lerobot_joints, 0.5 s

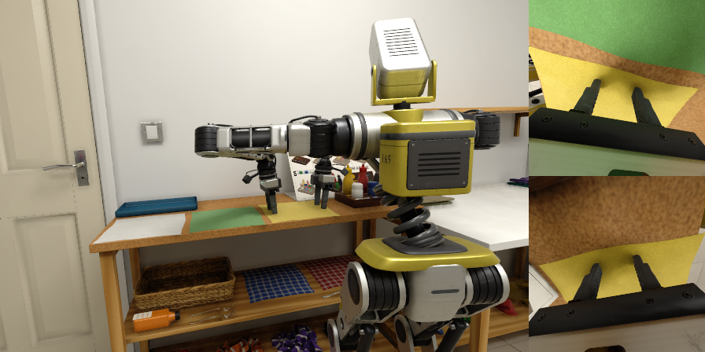R joints 87 -8 -98 79 -90 76 -15, 374 143 17, -2 10 -99, -98 -20 0, 52. L joints 100 84 -113 122 -92 74 -41, 337 335 16, 2 -10 -99, 98 20 0, 52. Torso joints 349. Base. Camera -730 395 301, 99 -3 -15, -4 -100 -4
{"right_j1.pos": 87.3, "right_j2.pos": -7.8, "right_j3.pos": -98.3, "right_j4.pos": 78.7, "right_j5.pos": -89.7, "right_j6.pos": 75.9, "right_j7.pos": -14.9, "right_grip.pos": 47, "left_j1.pos": 99.9, "left_j2.pos": 84.0, "left_j3.pos": -112.8, "left_j4.pos": 122.0, "left_j5.pos": -91.9, "left_j6.pos": 74.0, "left_j7.pos": -41.3, "left_grip.pos": 47, "t1.pos": 348.9, "forward.pos": 0.0, "left.pos": 0.0, "turn_left.pos": 0.0}

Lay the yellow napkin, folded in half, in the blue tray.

{"right_j1.pos": 86.8, "right_j2.pos": -8.2, "right_j3.pos": -98.6, "right_j4.pos": 78.0, "right_j5.pos": -90.0, "right_j6.pos": 75.5, "right_j7.pos": -15.3, "right_grip.pos": 47, "left_j1.pos": 99.4, "left_j2.pos": 83.8, "left_j3.pos": -113.0, "left_j4.pos": 121.7, "left_j5.pos": -92.2, "left_j6.pos": 73.4, "left_j7.pos": -41.3, "left_grip.pos": 47, "t1.pos": 348.9, "forward.pos": 0.0, "left.pos": 0.0, "turn_left.pos": 0.0}
